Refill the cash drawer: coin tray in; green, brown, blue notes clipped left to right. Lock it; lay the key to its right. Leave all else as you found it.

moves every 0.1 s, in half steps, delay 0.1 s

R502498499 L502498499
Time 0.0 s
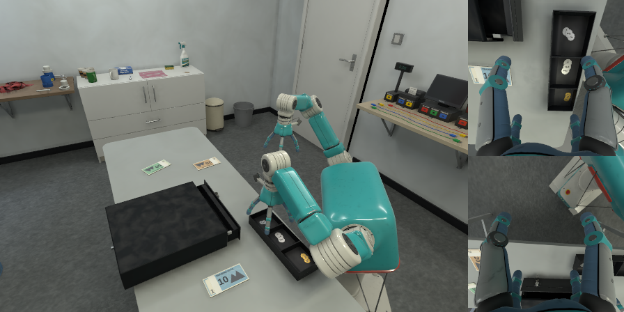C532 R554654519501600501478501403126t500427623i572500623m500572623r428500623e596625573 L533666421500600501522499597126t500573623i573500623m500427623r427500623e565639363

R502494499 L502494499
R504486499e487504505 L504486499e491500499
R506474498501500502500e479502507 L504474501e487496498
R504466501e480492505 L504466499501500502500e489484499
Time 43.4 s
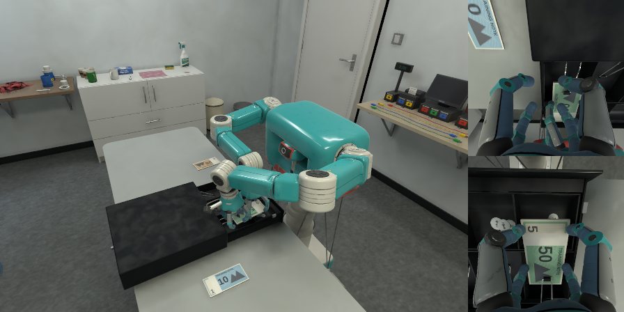C532 R519686452509599506474508404084t500451623i549500623m500549624r448500624e487630517 L507677424518598510405514528054t500535623i534500623m500468623r465500623e561609384

R456504477502500495500 L551496415493500511500e580484456
R457506474502500495500 L540498438492500513500e567492466
R458506476 L524498460492500513500e546494480
R461508479 L512496481494500508500
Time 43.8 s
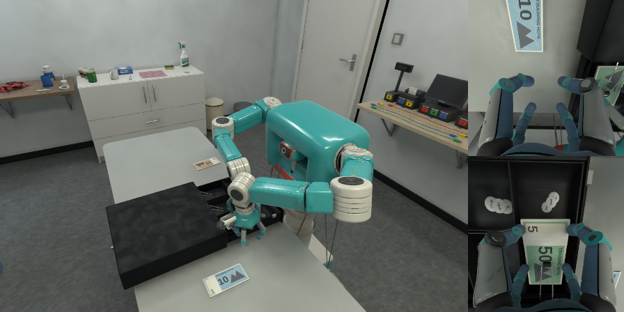C532 R509688447514599508474511404084t500451623i549500623m500549624r448500624e490631514 L517676408510599505404508528052t500533623i533500623m500467623r467500623e576607376

R469510483497500503500
R482516489493500511500
R494522496493500515500
R502522499492502513500
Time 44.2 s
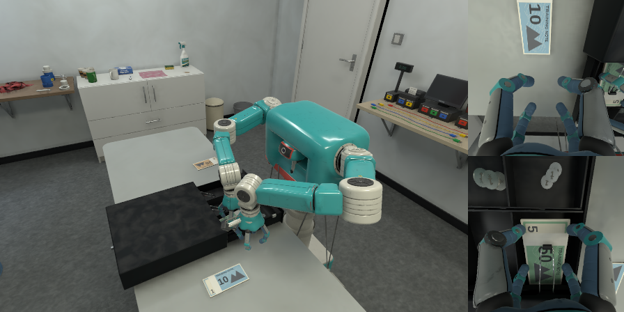C532 R503691444509599505474507404084t500451623i549500623m500549624r448500624e491632514 L517676406508600504404506528052t500533623i533500623m500467623r467500623e577607376

R503520501493502511500
R503518503496500508500
R501516504498500505500
R501508502
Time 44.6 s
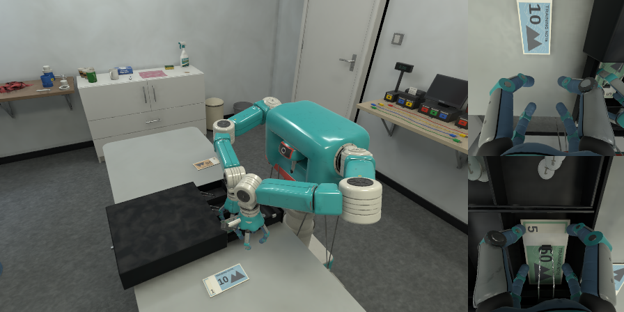C532 R504696444502600501473502404084t500451623i549500623m500549624r449500624e490634515 L517676406508600504404506528052t500533623i533500623m500467623r467500623e577607376

Re500494500
hold
hold
R501488502t500517498m500471494
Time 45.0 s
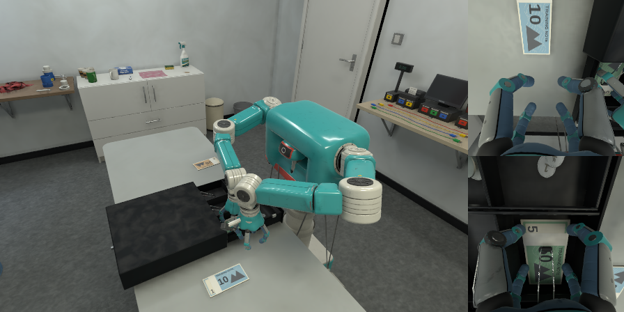C532 R504697444501600501473501404084t500451623i549500623m500549624r449500624e490633514 L517676406508600504404506528052t500533623i533500623m500467623r467500623e577606376

R501476502t500508501i482500500m500482500r519500500
R501454502t500489503i505500503m500506503r496500503
R500436506t500478500i522500500m500522500r481500500 L499496504499500503500
R496418525i526500498m500526498r477500498 L491498524496500508500
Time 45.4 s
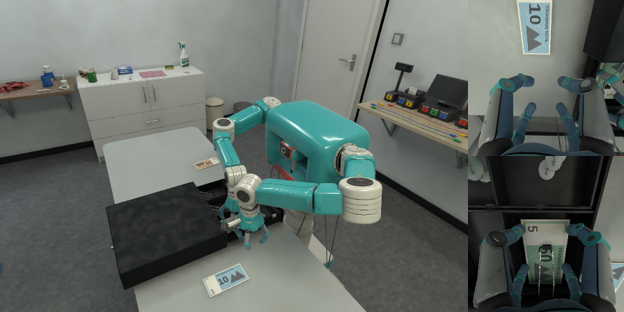C532 R503689444502600501473501404099t500443626i555500626m500555626r444500626e489629515 L517676406507600504404506528052t500533623i533500623m500467623r467500623e577606376

R487416549501498502500t500484497i518500497m500519497r483500497 L482498551493500511500
R477446586m500507498r493500498 L467498583489500518500
R469484614500498500500r499500499e431486602 L458498605487500524500
R465502631500498500500 L452498620484500529500
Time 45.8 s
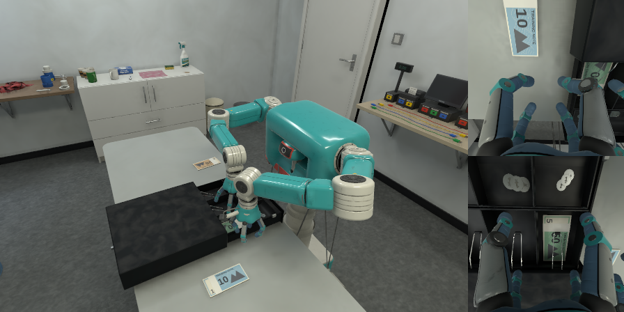C532 R500678458501600500474501404126t500427623i572500623m500573623r427500623e478623531 L512677419497600498404498528052t500533623i533500623m500467623r467500623e567605381

R466504630500498500500t500501500 L453498622484500529500
R468504629500498500500t500501500 L455498621484500529500
R466506630500496500500 L453500622486498528500e412492594
R466504628 L454500617488498525500e421492601
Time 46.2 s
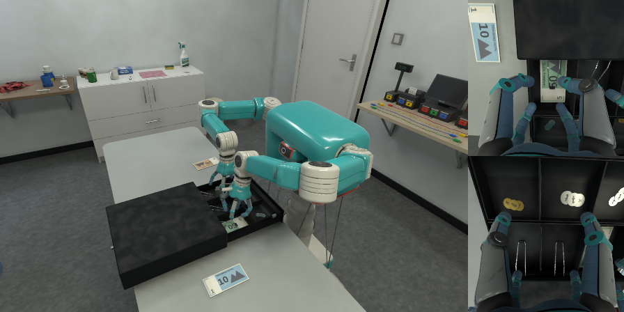C532 R492679485501600499475500403126t500427623i572500623m500573623r428500623e468623558 L501677445477596486406482529052t500533623i533500623m500467623r467500623e548603398

R466504628503498501500 L459504609488500521500e431498602
R466504628503498501500 L471516582492500513500
R466506628 L482524551498500507500
R465510626500498500500 L493518522
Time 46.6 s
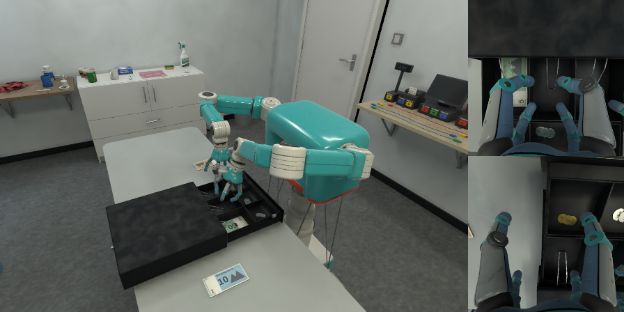C532 R483681517500600500477500403126t500427623i572500623m500573623r428500623e469623588 L492680465465591480409472530052t500533623i533500623m500467623r467500623e537605415

R465516624e549482631
R467522626501498502500 L502498499
R466524624
R466524622500498500500
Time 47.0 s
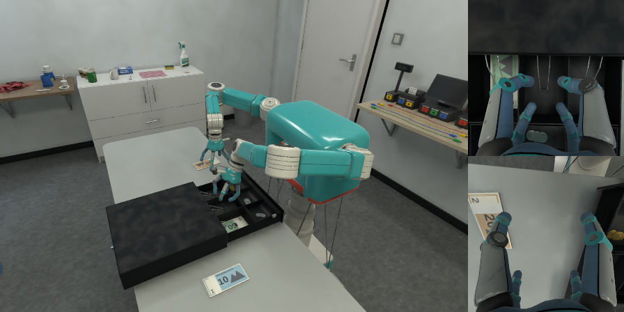C532 R476686544500600500478500402126t500427623i572500623m500573623r428500623e482619615 L491681466465591480409471530052t500533623i533500623m500467623r467500623e536606416

R466522617
R473516594
R484510563501500502500
R492504532 L500498500
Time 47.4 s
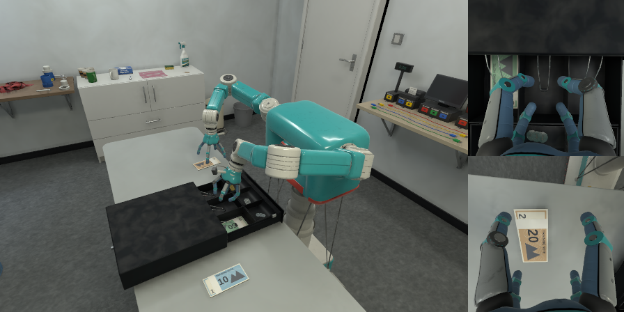C532 R470690563500600500479500402126t500427623i572500623m500573623r428500623e495614629 L492681466465591480409471530052t500533623i533500623m500467623r467500623e536606416

R498500511
hold
hold
hold
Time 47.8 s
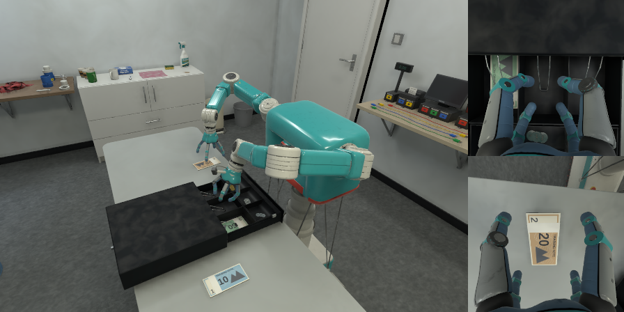C532 R470690565499600500479500402126t500428623i572500623m500572623r428500623e496614629 L491681466465591480409471530052t500533623i533500623m500467623r467500623e536606416

hold
R502498499t500504500i496500500m500496500r505500500
R501508502t500505500i495500500m500495500
R499520503i495500500r505500500
R498534505t500504500i496500500m500496500r505500500
R498542505500498500500t500503500i496500500m500496500r505500500
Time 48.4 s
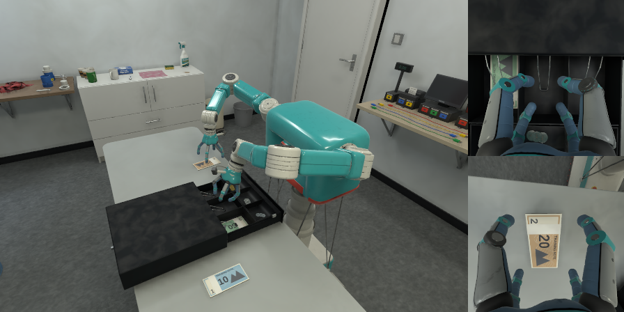C532 R469695566500600500479500402120t500433623i566500623m500567624r434500623e495615629 L491681466465591480409471530052t500533623i533500623m500467623r467500623e536606416

R499540504t500503500i496500500m500496500r505500500
R501526502t500503500i496500500m500496500r505500500
Rt500503500i496500500m500496500r505500500
R501502502t500503500i496500500r505500500
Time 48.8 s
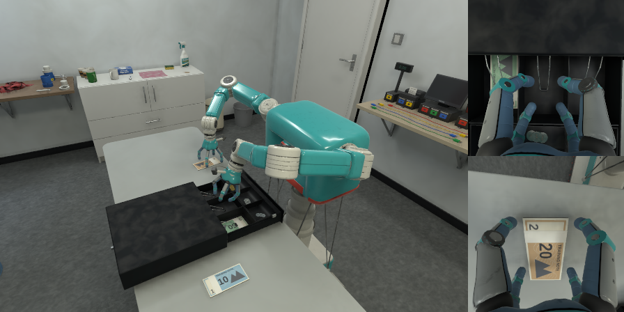C532 R469701566500600500480500402111t500437624i561500624m500562624r441500623e494618628 L491681466465591480409471530052t500533623i533500623m500467623r467500623e536606416

Rt500503500i496500500m500497500r505500500
Rt500503500i496500500m500496500r505500500
Rt500503500i496500500r505500500
R502496499t500503500i496500500m500496500r505500500
Rt500504500i496500500m500496500r505500500
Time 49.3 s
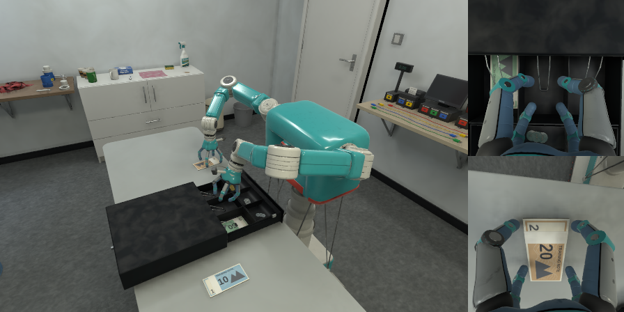C532 R469702567500600500480500402102t500442624i556500623m500557624r447500623e494618628 L491681466465591480409471530052t500533623i533500623m500467623r467500623e536606416

Rt500504500i496500500r505500500
Rt500504500i496500500m500496500r505500500
Rt500503500i496500500m500496500r505500500
Rt500503500i496500500m500496500r505500500
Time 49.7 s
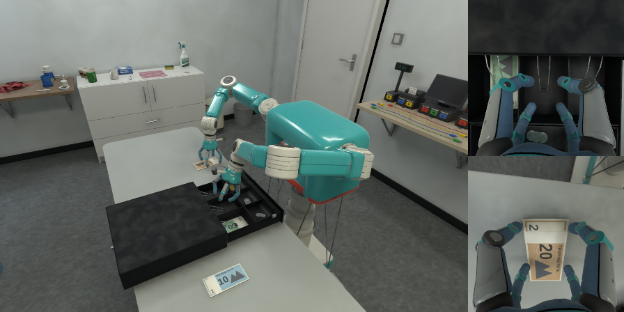C532 R469701566500600500480500402090t500448624i550500623m500551624r455500623e494618628 L491681466465591480409471530052t500533623i533500623m500467623r467500623e536606416

Rt500504500i496500500m500496500r505500500
Rt500504500i495500500m500496500r505500500
Rt500504500i495500500m500496500r505500500
Rt500503500i495500500m500496500r505500500
Rt500504500i495500500m500495500r505500500
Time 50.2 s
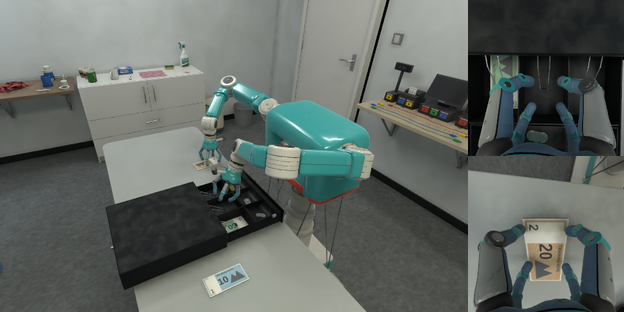C532 R469701566500600500480500402082t500452624i545500623m500548624r460500623e494618628 L491681466465591480409471530052t500533623i533500623m500467623r467500623e536606416

Rt500504500i495500500r505500500
Rt500504500i495500500m500495500r505500500
Rt500505500i495500500m500495500r505500500
Rt500505500i495500500m500495500r505500500
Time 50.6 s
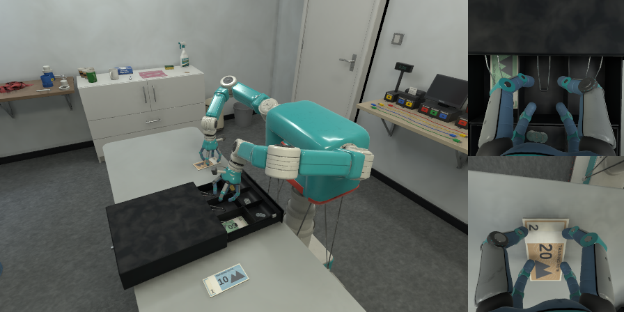C532 R469701566500600500480500402073t500457624i540500623m500543624r465500623e494618628 L491681466465591480409471530052t500533623i533500623m500467623r467500623e536606416

Rt500505500i495500500m500495500r505500500
Rt500506500i495500500m500495500r505500500
Rt500506500i494500500m500494500r505500500
Rt500506500i494500500m500494500r505500500
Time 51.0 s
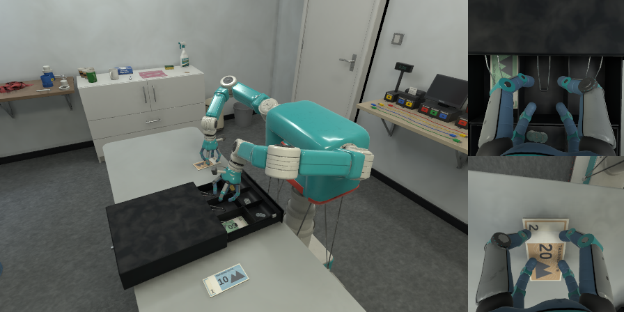C532 R469701566500600500480500402060t500463624i534500623m500537624r471500623e494618628 L491681466465591480409471530052t500533623i533500623m500467623r467500623e536606416

Rt500506500i494500500m500494500r505500500
Rt500506500i494500500m500494500r505500500
Rt500506500i494500500m500494500r505500500
Rt500506500i494500500m500494500r505500500
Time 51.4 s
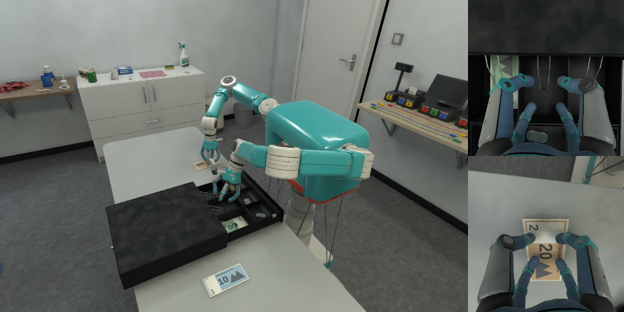C532 R469701566500600500480500402046t500471624i527500624m500530624r476500623e494618628 L491681466465591480409471530052t500533623i533500623m500467623r467500623e536606416

Rt500506500i494500500m500494500r505500500
Rt500506500i494500500m500494500r505500500
Rt500506500i494500500m500494500r505500500
Rt500506500i494500500m500494500r506500500
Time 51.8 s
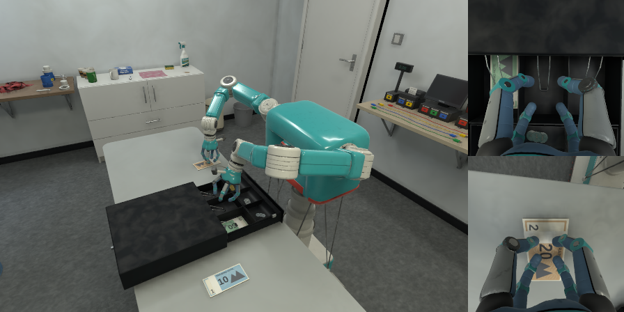C532 R469701566500600500480500402030t500479624i520500624m500522624r483500623e494618628 L491681466465591480409471530052t500533623i533500623m500467623r467500623e536606416

Rt500506500i494500500m500494500r506500500
Rt500506500i494500500m500494500r506500500
Rt500506499i494500499m500493499r506500499
Rt500506499i493500499m500493499r506500499
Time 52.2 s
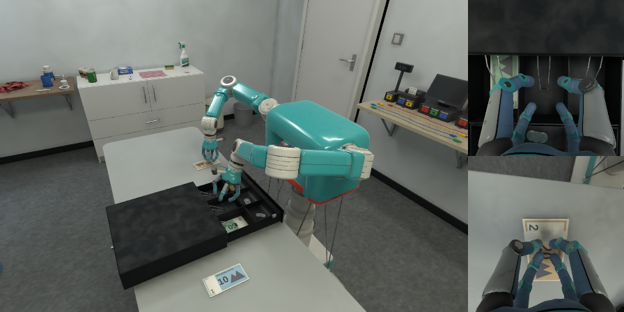C532 R469701566500600500480500402018t500486624i514500624m500517624r488500624e494618628 L491681466465591480409471530052t500533623i533500623m500467623r467500623e536606416

Rt500491500i509500500m500507500r489500500
R501496502t500481500i519500500m500517500r479500500
R501494502t500474500i527500500m500525500r471500500
R500492500t500473500i529500500m500528500r470500500
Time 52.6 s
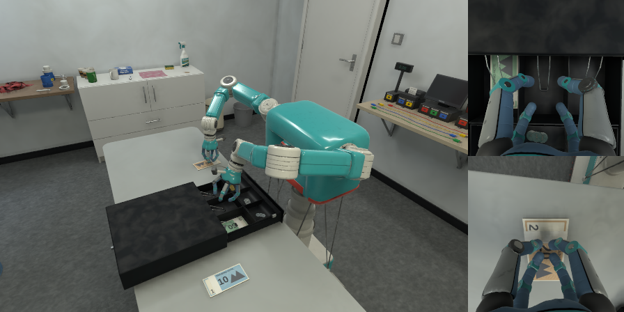C532 R469701567500600500480500402043t500471623i526500624m500527623r474500623e494618628 L491681466465591480409471530052t500533623i533500623m500467623r467500623e536606416

R502488499t500473500i529500500m500529500r470500500
R502484499t500473500i529500500m500529500r471500500
R503478501t500474499i529500499m500529499r471500499
R501472502t500482499
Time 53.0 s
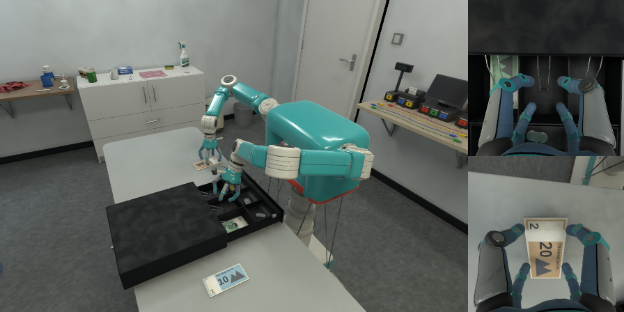C532 R469698566499600500480500402112t500437624i562500624m500562624r438500624e495617629 L491681466465591480409471530052t500533623i533500623m500467623r467500623e536606416

R501468502
R502466499
R502470499
R503478501
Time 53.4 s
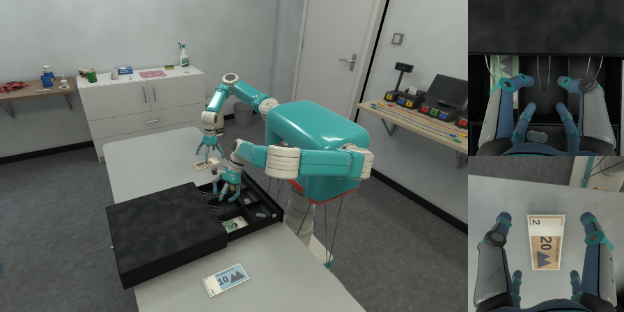C532 R469693566499600500480500402126t500427623i572500623m500573623r427500623e496614629 L491681466465591480409471530052t500533623i533500623m500467623r467500623e536606416

R503486501
R500492500
hold
hold
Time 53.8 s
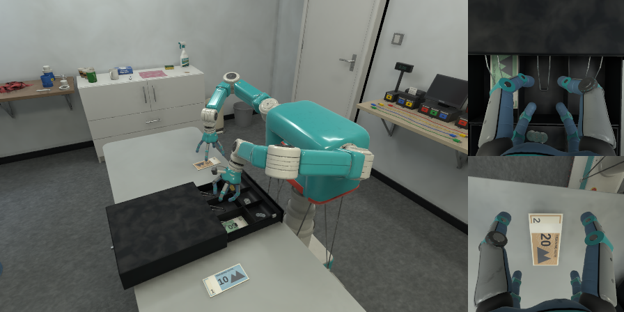C532 R469690566500600500480500402126t500427623i573500623m500573623r427500623e497613630 L491681466465591480409471530052t500533623i533500623m500467623r467500623e536606416

hold
hold
R503504501t500506500i495500500m500495500r506500500
R503514501
R500526500499500498500t500505500i495500500m500495500r505500500
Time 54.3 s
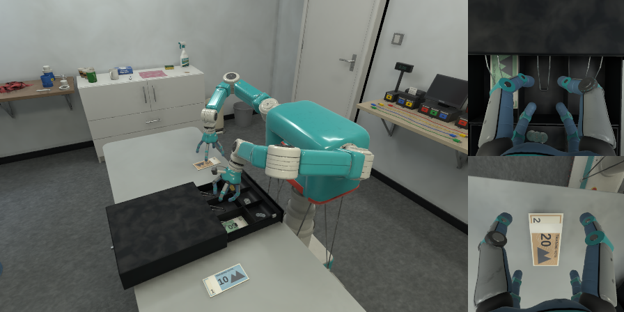C532 R469692567500600500480500402123t500432623i568500623m500569623r432500623e496614630 L491681466465591480409471530052t500533623i533500623m500467623r467500623e536606416

R498538501t500504500i496500500m500495500r505500500
R500542500i495500500m500495500r505500500
R500538500t500502500i496500500m500496500r505500500
R501526502t500503500i496500500m500496500r505500500
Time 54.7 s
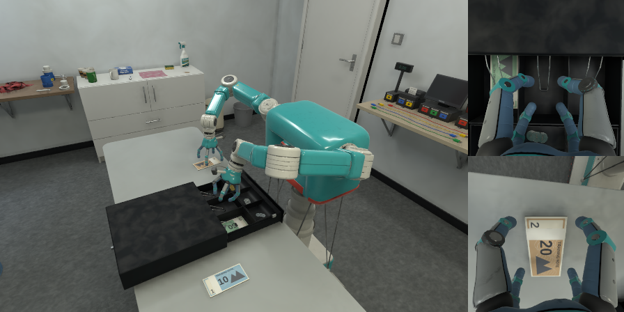C532 R469702567501600500480500402113t500436623i562500623m500563623r439500623e494618628 L491681466465591480409471530052t500533623i533500623m500467623r467500623e536606416

R503516501500502500500i496500500m500496500r505500500
R502510499t500503500i496500500m500496500r505500500
Rt500503500i496500500m500496500r505500500
Rt500503500i496500500m500496500r505500500
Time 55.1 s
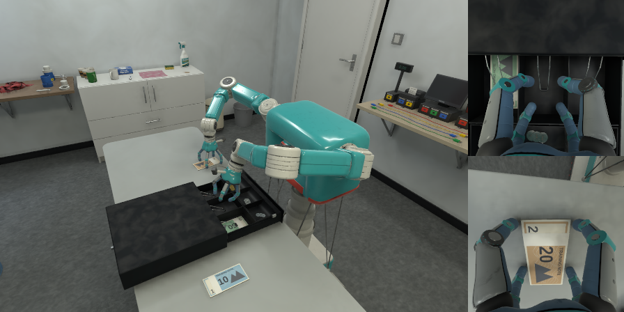C532 R469704566501600500479500402105t500440623i558500623m500559623r444500623e493620628 L491681466465591480409471530052t500533623i533500623m500467623r467500623e536606416

Rt500503500i496500500m500496500r505500500
Rt500504500i496500500m500495500r505500500
Rt500504500i495500500m500495500r505500500
Rt500504500i495500500m500495500r501500500
Rt500504500i495500500m500495500r499500500
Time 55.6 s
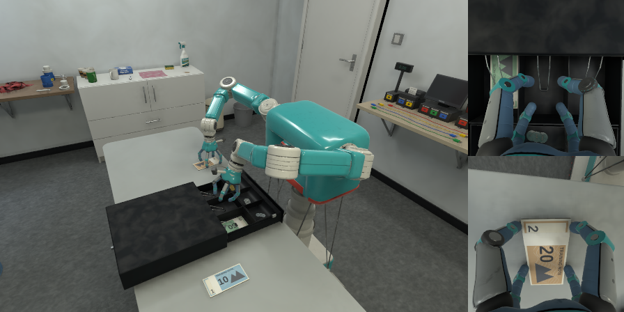C532 R469704566501600500479500402092t500446623i552500623m500552623r447500623e493620628 L491681466465591480409471530052t500533623i533500623m500467623r467500623e536606416

Rt500504500i495500500m500495500r499500500
Rt500499500i495500500m500495500
R501500502i495500500m500499500
Ri495500500
Ri495500500
Rt500509500i489500500m500489500r511500500
Rt500517499i478500498m500478498r523500498
Rt500523497i469500494m500469494r531500495
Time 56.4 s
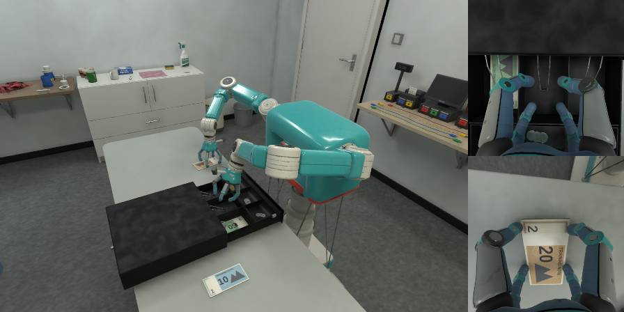C532 R469703567501600500479500402087t500449623i548500623m500550623r449500623e493620628 L491681466465591480409471530052t500533623i533500623m500467623r467500623e536606416

Rt500520498
hold
R503500501
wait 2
R502498499 L498512494
R502496499 L494526487498502501500
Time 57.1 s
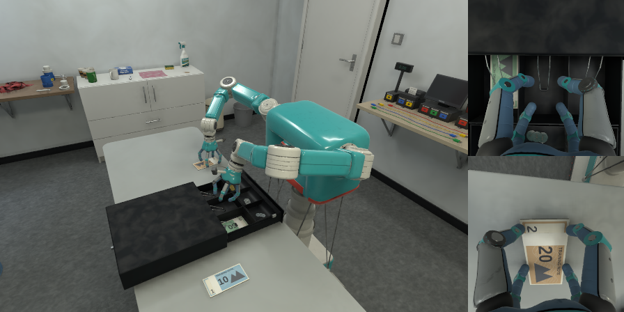C532 R469703567501600500479500402086t500450623i548500623m500549623r449500623e493620628 L491682466465591480409471530052t500533623i533500623m500467623r467500623e536607415

R500494500 L489536487
R500490500 L486538490
R501484502 L487536492
R503478501 L487532494
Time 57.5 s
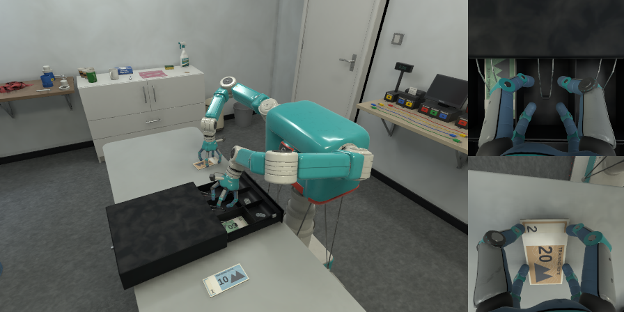C532 R469702567501600500479500402086t500450623i548500623m500549623r449500623e494619628 L489690463465591480409472531052t500533623i533500623m500467623r467500623e535612415

R502470499 L490524495
R502464499 L494518496
R500474500 L497512497
L497506499
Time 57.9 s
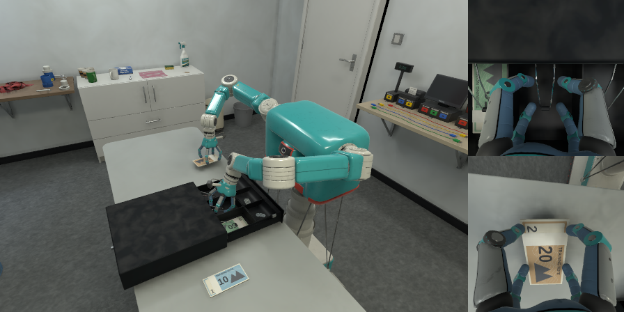C532 R469696567500600500479500402086t500450623i548500623m500549623r449500623e495616629 L486695462465591480409472531052t500533623i533500623m500467623r467500623e534616415

hold
hold
hold
R514488485 L500500500t500492500i493500500m500508500r508500500
R526476464502500499500 L500502500t500489500i489500500m500511500r511500500
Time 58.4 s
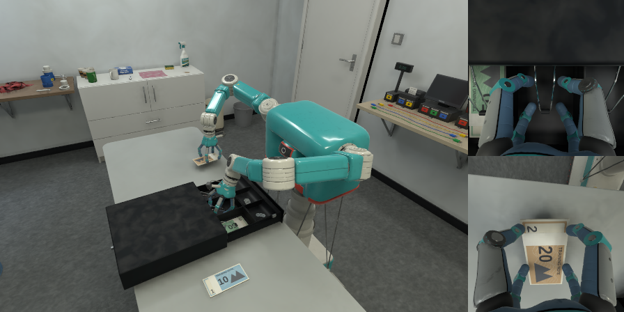C532 R470696565501600500479500402086t500450623i548500623m500549623r449500623e495616629 L486696462464591480409472531049t500531623i532500623m500469623r469500623e534616415

R540462438503502497500 Lt500488500i489500500m500511500r511500500
R549454420 Lt500495500i494500500m500505500r505500500
R551450408501504496500 Lt500496499i494500498m500506498r506500498
R550450405502504495500 Lm500506498
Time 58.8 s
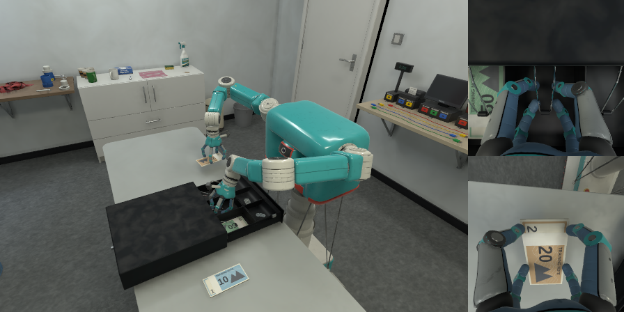C532 R479687549503600501477502403086t500450623i548500623m500549623r449500623e485619619 L486696462465591480409472531030t500521623i522500623m500478623r479500623e534616415

R553456401502504495500e435512402 L503494501503500497500t500497499i496500499r504500499
R557468402503504497500e438506392 L503492501508500491500
R566480403503504497500 L503486501511500482500
R571490406502504495500 L504480501516500471500t500498500r502500500
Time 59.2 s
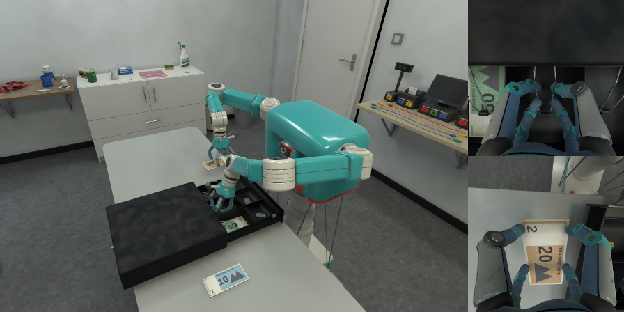C532 R489680530505600503475504403086t500450623i548500623m500549623r449500623e472622596 L486696462469593483408475530024t500519622i519500622m500482622r482500621e535617414

R576492406501504496500 L504474501519500464500i499500500m500502500
R578494408501504497500 L504472501522500459500i499500500
R575494404501504497500 L503472501524500458500t500498500i498500500m500503500r502500500
R570496402501504496500 L500474500524500460500t500497499
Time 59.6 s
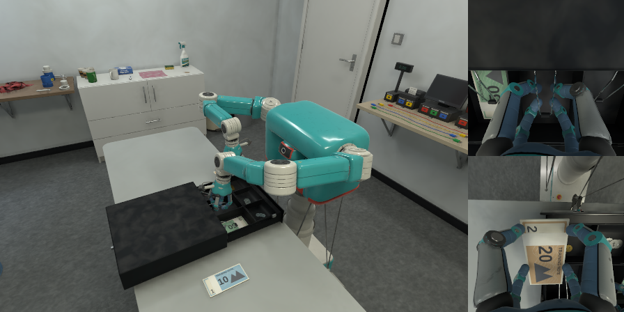C532 R505679510507600505472506404086t500450623i548500623m500549623r449500623e467625567 L487691463495600497404496528023t500518623i518500622m500482622r484500622e535619413

R559502406501502497500 L500478500518500466500m500503499
R547510410 L500482500512500475500t500497499i498500499r502500499
R531516417 L500488500506500487500
R514518425 L502494499503500497500
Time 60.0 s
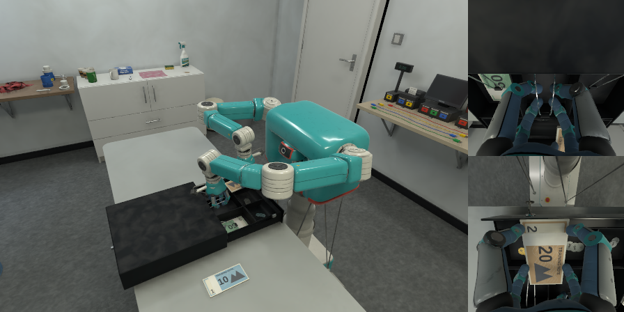C532 R517682487509599506471508405086t500450623i548500623m500549623r449500623e471627544 L487687463518598510405515529020t500517622i516500621m500484622r485500621e534622415

R486516439 L503496501
R464510455
R455506469
R463504479 Lt500497499i498500500r501500500
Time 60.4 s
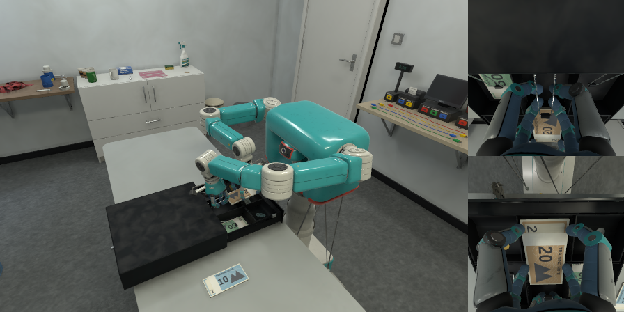C532 R512685478509599506471508405086t500450623i548500623m500549623r449500623e473629538 L487687463518598510405514529019t500517622i516500621m500484622r486500621e534622415

R479502488 Lt500498499
R493498498498500501500
Lt500498499
R503496501
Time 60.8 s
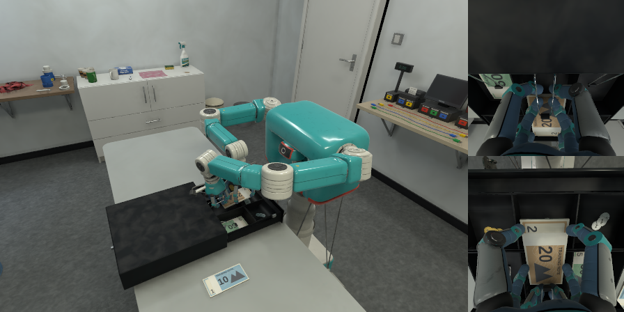C532 R508686475509599505471507404086t500450623i548500623m500549623r449500623e473630539 L487687463518598510405514529018t500516622i515500622m500485622r486500621e534622415

hold
hold
R502498499 L502500499t500499500i499500500
Lt500501500i501500500m500500501
R504500499 L502492499t500502500i502500500m500498500r498500500
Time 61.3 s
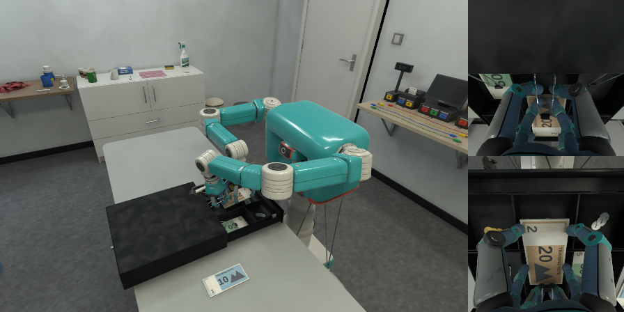C532 R508686475509599505471507404086t500450623i548500623m500549623r449500623e473630539 L487687463518598510405514529019t500517622i515500622m500485622r486500621e534623415

R504500499500502500500 L502482499t500503500i503500500m500497500r497500500
R502500499 L502466493t500504500i504500500m500495500r495500500
L506456481t500508500i509500501m500491501r491500501
L520458453t500513499i514500501m500487501r485500501
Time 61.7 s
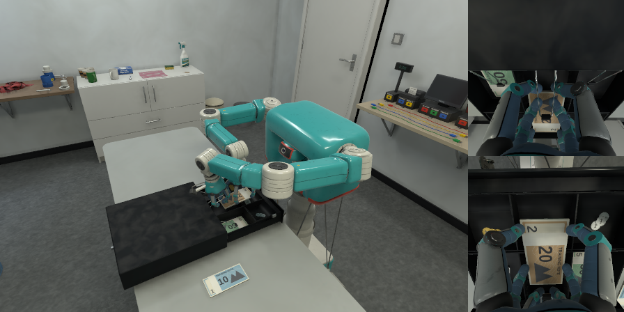C532 R508686475509599505470507405086t500450623i548500623m500549623r449500623e474630538 L487683462518598510405514529030t500524624i519500622m500481622r481500622e535620413

R501496497 L534462421t500509499i514500501m500488501r488500500
R490498489501500497500 L550472392t500503498i509500501r495500499
R475502483503500497500 L557486394500500500500t500500499i504500500r498500499e564480415
R460506482502500495500 L553492403495500504500t500498500r501500500
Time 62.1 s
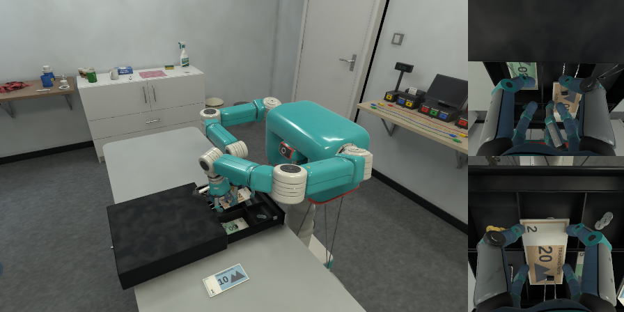C532 R505687473511599506471509405086t500450623i548500623m500549623r449500623e474630538 L497677442517598510405514529054t500536622i533500623m500468623r466500623e546615397

R456506477502500495500 L549494415493500511500t500497501m500499500
R455504475502500495500 L539498436492500513500
R458504476 L524498458492500513500
R463508479 L511496483
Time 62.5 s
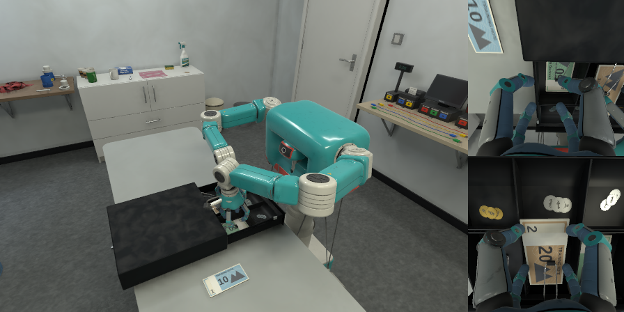C532 R497688469514599508471512405086t500450623i548500623m500549623r449500623e475632535 L504677429510599505404508528052t500533623i533500623m500468623r467500623e558612385

R469512483498500505500 L505496496499500503500
R480518492495500510500e500500500
R493522498493500515500e496500508
R499524503492502513500e495506510
